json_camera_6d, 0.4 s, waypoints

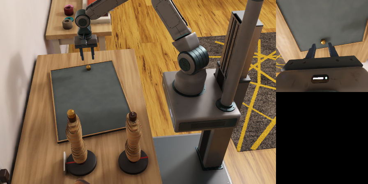R -263 -182 1556, -1 74 67, -99 11 -13, 42. Base. Camera 1014, 1 -74 -67
{"arm": {"position": [-0.263, -0.182, 1.556], "rotation": [0.172, 0.660, -0.732, -0.985, 0.110, -0.132], "gripper": 0.042}, "base": [0.000, 0.000, 0.000]}

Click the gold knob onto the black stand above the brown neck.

{"arm": {"position": [-0.270, -0.170, 1.584], "rotation": [0.165, 0.662, -0.731, -0.986, 0.103, -0.130], "gripper": 0.042}, "base": [0.000, 0.000, 0.000]}
